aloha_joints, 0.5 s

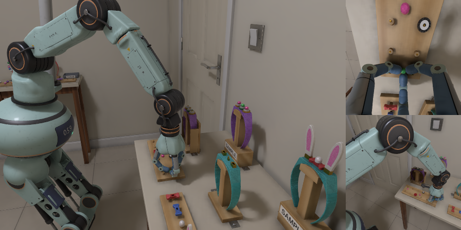R joints 20 53 83 5 37 -18, 523 -202 14, 1 0 -100, 99 -11 1, 11, tips 0 -13 133, 12 7 132, -11 7 133. Torso joints 279. Base. Camera 596 -917 526, -8 92 -39, 100 9 -1
[0.350, 0.922, 1.449, 0.082, 0.639, -0.307, 0.07, 0.000, -0.013, 0.133, 0.012, 0.007, 0.132, -0.011, 0.007, 0.133, 0.279, 0.000, 0.000, 0.000]

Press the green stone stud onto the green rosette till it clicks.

[0.350, 0.922, 1.448, 0.082, 0.640, -0.307, 0.00, 0.000, -0.008, 0.130, 0.006, 0.004, 0.129, -0.004, 0.002, 0.129, 0.279, 0.000, 0.000, 0.000]
